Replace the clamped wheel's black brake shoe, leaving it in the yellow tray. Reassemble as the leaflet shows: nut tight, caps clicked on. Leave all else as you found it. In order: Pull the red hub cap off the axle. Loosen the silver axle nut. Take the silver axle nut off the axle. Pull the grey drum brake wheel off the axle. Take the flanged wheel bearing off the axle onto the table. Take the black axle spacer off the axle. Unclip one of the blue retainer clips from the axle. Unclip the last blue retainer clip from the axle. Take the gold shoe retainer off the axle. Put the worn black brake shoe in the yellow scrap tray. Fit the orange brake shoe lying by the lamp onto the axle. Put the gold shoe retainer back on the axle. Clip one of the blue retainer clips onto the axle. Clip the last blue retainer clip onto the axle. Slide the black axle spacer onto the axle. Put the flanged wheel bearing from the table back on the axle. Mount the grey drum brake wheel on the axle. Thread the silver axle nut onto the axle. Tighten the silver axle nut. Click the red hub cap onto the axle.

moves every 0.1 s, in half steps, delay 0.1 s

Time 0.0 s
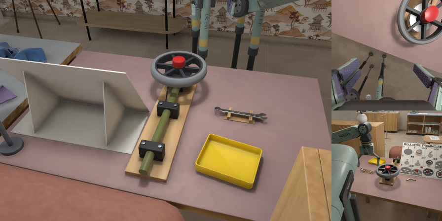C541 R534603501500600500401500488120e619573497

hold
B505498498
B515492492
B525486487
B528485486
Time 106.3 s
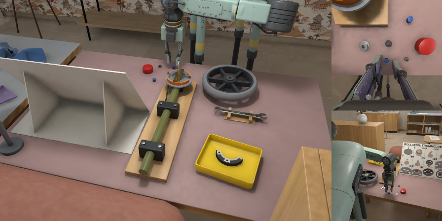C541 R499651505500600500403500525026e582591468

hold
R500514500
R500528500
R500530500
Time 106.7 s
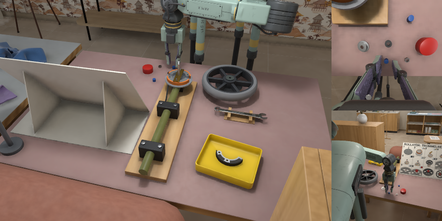C541 R499653505500600500403500525026e582591467

R502520499500500500474
R501512502
R500506500
hold
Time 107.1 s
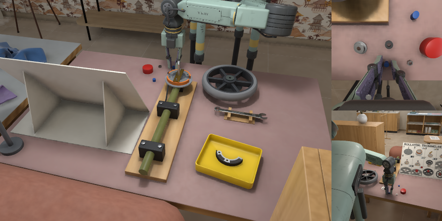C541 R500657505500600500403500525017e582593467

hold
hold
hold
hold
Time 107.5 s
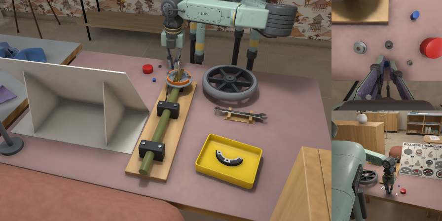C541 R499657505500600500403500525011e582594467

R500466500
R501432497
R501406490
R501398480
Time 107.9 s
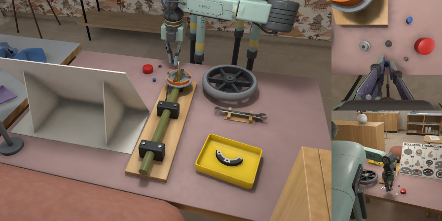C541 R500648504500600500403500525010e582590468

R501394468
R502400458
R502404444
R503414431
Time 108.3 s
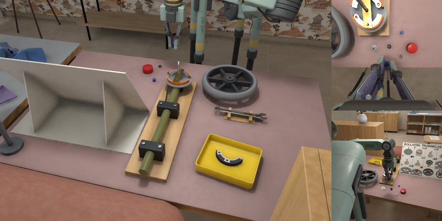C541 R500626497499600500403499525010e585583471

R505430416
R505444404
R505468397
R506492391
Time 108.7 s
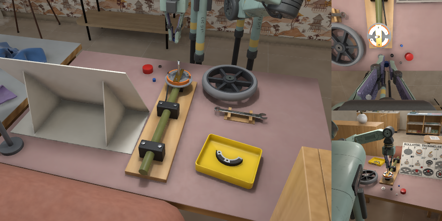C541 R501612479500600501403499525010e586580472

R506524399497498499500
R505552411
R503574441e512534490
R502586470e521514499
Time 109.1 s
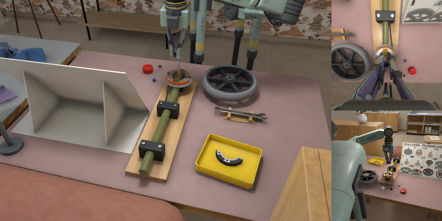C541 R502620458500600500403500524010e587587470

R501578490e520508501
R501558497e513514499
R500532500e506510498
Re504504500
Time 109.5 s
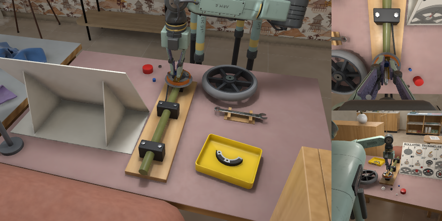C541 R502633457500600499403500524010e590589470

hold
hold
R500510500
R501518502
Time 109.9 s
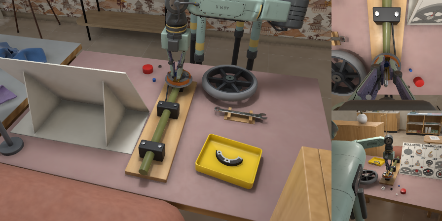C541 R502633457500600499403500524010e590589469

R501522502
R502522499
R500520500
R500520500
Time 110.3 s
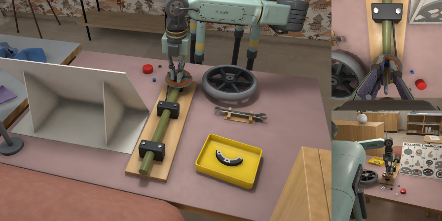C541 R502638457500600499403500524010e590591469

hold
R500518500
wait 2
R500512500
R500506500
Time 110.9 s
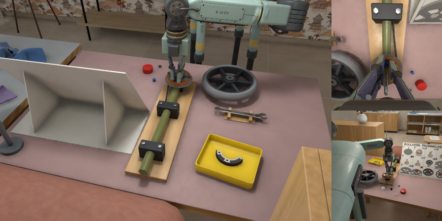C541 R502638457500600499403500524010e590591469

R500502500
R500498500
hold
hold
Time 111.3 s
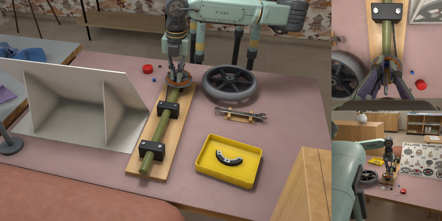C541 R502638457500600500403500524010e590591469

R500496500500500500516
hold
hold
hold
